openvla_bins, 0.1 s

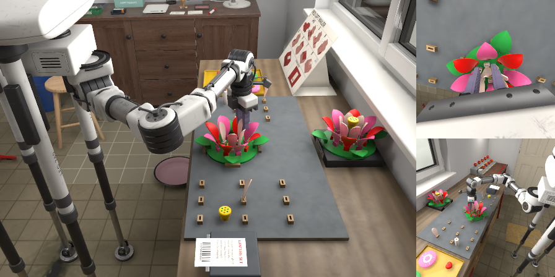R 116 -51 1166, 9 80 60, 48 49 -73, 25. Base. Camera 733, -3 -82 -57

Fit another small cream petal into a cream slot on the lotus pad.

128 130 130 128 128 128 49 128 128 128
